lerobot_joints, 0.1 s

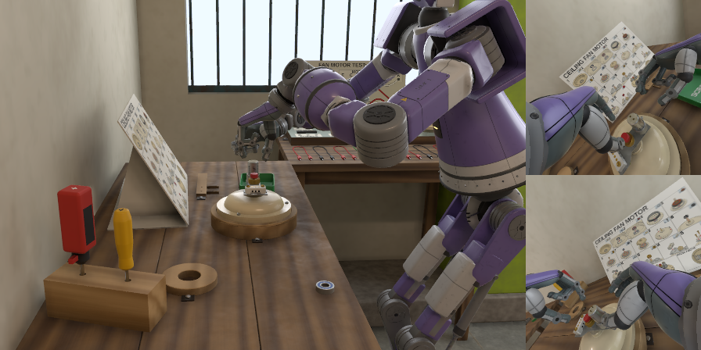R joints 48 53 -49 112 -130 16 -101, 498 -60 159, 8 92 -37, 100 -9 0, 42, tips 15 18 124, 24 75 125, 6 75 125, -10 40 66. L joints 81 37 -63 118 39 -81 50, 501 46 176, 5 -2 -100, -94 34 -5, 23, tips 15 -20 124, 15 -73 126, 6 -43 74, -10 -40 66. Torso joints 457. Base. Camera 575 1310 509, -7 -95 -29, -100 7 1
{"right_j1.pos": 48.4, "right_j2.pos": 52.8, "right_j3.pos": -48.8, "right_j4.pos": 112.4, "right_j5.pos": -129.6, "right_j6.pos": 15.6, "right_j7.pos": -101.0, "right_grip.pos": 44, "right_thumb_x.pos": 15.1, "right_thumb_y.pos": 18.0, "right_thumb_z.pos": 124.2, "right_index_x.pos": 23.8, "right_index_y.pos": 74.9, "right_index_z.pos": 125.5, "right_middle_x.pos": 6.0, "right_middle_y.pos": 75.0, "right_middle_z.pos": 125.3, "right_ring_x.pos": -10.1, "right_ring_y.pos": 40.3, "right_ring_z.pos": 65.9, "left_j1.pos": 80.9, "left_j2.pos": 36.7, "left_j3.pos": -63.5, "left_j4.pos": 118.2, "left_j5.pos": 38.7, "left_j6.pos": -80.8, "left_j7.pos": 50.4, "left_grip.pos": 23, "left_thumb_x.pos": 15.1, "left_thumb_y.pos": -20.4, "left_thumb_z.pos": 124.4, "left_index_x.pos": 14.9, "left_index_y.pos": -72.7, "left_index_z.pos": 125.8, "left_middle_x.pos": 6.3, "left_middle_y.pos": -43.2, "left_middle_z.pos": 74.2, "left_ring_x.pos": -10.1, "left_ring_y.pos": -40.4, "left_ring_z.pos": 66.4, "t1.pos": 456.7, "forward.pos": 0.0, "left.pos": 0.0, "turn_left.pos": 0.0}

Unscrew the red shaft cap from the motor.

{"right_j1.pos": 47.7, "right_j2.pos": 50.5, "right_j3.pos": -48.0, "right_j4.pos": 111.8, "right_j5.pos": -131.5, "right_j6.pos": 16.8, "right_j7.pos": -100.8, "right_grip.pos": 44, "right_thumb_x.pos": 15.2, "right_thumb_y.pos": 17.6, "right_thumb_z.pos": 124.3, "right_index_x.pos": 23.8, "right_index_y.pos": 74.7, "right_index_z.pos": 125.6, "right_middle_x.pos": 6.0, "right_middle_y.pos": 75.2, "right_middle_z.pos": 125.4, "right_ring_x.pos": -10.1, "right_ring_y.pos": 39.5, "right_ring_z.pos": 66.0, "left_j1.pos": 80.3, "left_j2.pos": 37.7, "left_j3.pos": -63.6, "left_j4.pos": 117.1, "left_j5.pos": 40.0, "left_j6.pos": -77.4, "left_j7.pos": 46.9, "left_grip.pos": 23, "left_thumb_x.pos": 14.8, "left_thumb_y.pos": -20.0, "left_thumb_z.pos": 124.6, "left_index_x.pos": 14.7, "left_index_y.pos": -72.8, "left_index_z.pos": 125.8, "left_middle_x.pos": 6.2, "left_middle_y.pos": -43.2, "left_middle_z.pos": 74.3, "left_ring_x.pos": -10.1, "left_ring_y.pos": -39.7, "left_ring_z.pos": 65.9, "t1.pos": 456.7, "forward.pos": 0.0, "left.pos": 0.3, "turn_left.pos": 0.0}
